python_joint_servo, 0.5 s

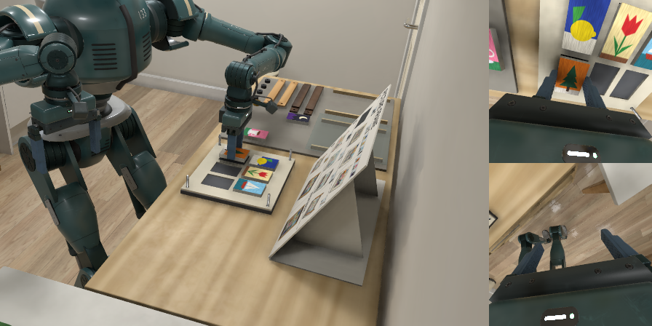R joints 87 76 -69 130 -80 104 -126, 327 -302 975, 0 -1 -100, 0 -100 1, 110. L joints 69 43 -77 119 76 -96 96, 378 147 840, -1 0 -100, 39 -92 0, 49. Torso joints 330. Base. Camera 1136 -782 1504, -53 68 -51, 76 64 7
right.servo_j([1.516, 1.331, -1.210, 2.262, -1.388, 1.821, -2.191])
right.gripper.move(0.110)
left.servo_j([1.198, 0.758, -1.339, 2.078, 1.328, -1.673, 1.676])
left.gripper.move(0.049)
torso.move(0.330)
base.move(0.000, 0.000, 0.000)

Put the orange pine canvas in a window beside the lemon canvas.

left.servo_j([1.176, 0.757, -1.353, 2.070, 1.300, -1.652, 1.670])
left.gripper.move(0.039)
